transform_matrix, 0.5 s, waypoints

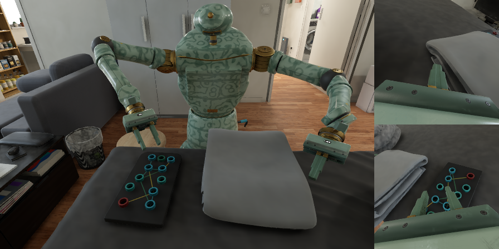R 709 -209 722, 65 49 -58, 61 -79 1, 43. L 782 292 673, 68 -51 -53, -60 -80 0, 0. Camera 1279 -5 1107, -87 -12 -47, -11 99 -5
right matrix: 0.458 0.609 0.647 0.709 0.360 -0.793 0.492 -0.209 0.813 0.008 -0.582 0.722; gripper: 0.043
left matrix: 0.422 -0.604 0.676 0.782 -0.325 -0.797 -0.509 0.292 0.846 -0.005 -0.532 0.673; gripper: 0.000

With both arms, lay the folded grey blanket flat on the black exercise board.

right matrix: 0.458 0.610 0.647 0.709 0.359 -0.792 0.493 -0.208 0.813 0.007 -0.582 0.722
left matrix: 0.422 -0.617 0.664 0.751 -0.331 -0.787 -0.520 0.258 0.844 0.000 -0.536 0.674
